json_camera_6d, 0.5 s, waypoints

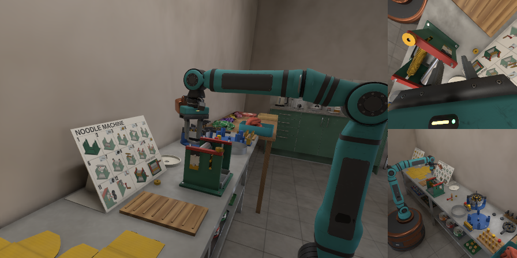R -5 28 908, -7 97 21, -87 4 -49, 43. Base. Camera 455, 8 -97 -21
{"arm": {"position": [-0.005, 0.028, 0.908], "rotation": [0.485, 0.223, -0.846, -0.872, 0.041, -0.489], "gripper": 0.043}, "base": [0.000, 0.000, 0.000]}

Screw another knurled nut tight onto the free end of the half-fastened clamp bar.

{"arm": {"position": [-0.081, 0.049, 0.922], "rotation": [0.981, 0.043, 0.190, 0.175, 0.227, -0.958], "gripper": 0.043}, "base": [0.000, 0.000, 0.000]}
